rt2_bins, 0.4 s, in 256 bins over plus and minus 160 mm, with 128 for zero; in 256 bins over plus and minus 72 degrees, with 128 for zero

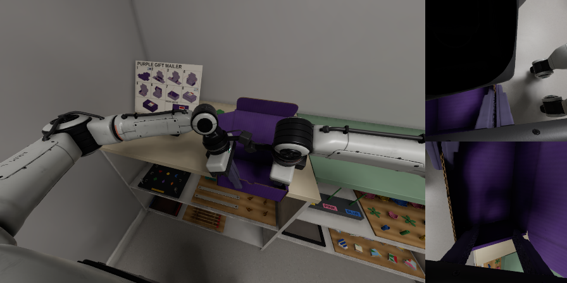R 493 -126 928, 42 -22 -88, 88 -15 45, 70. L 423 6 906, -1 -42 -91, -100 3 0, 3. Base. Head 15 42. Camera 150 21 1329, 72 19 -67, 26 -97 0

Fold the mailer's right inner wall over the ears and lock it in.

0 128 128 120 129 133 128 115 128 128 128 128 128 128 255 128 128 128 128 128
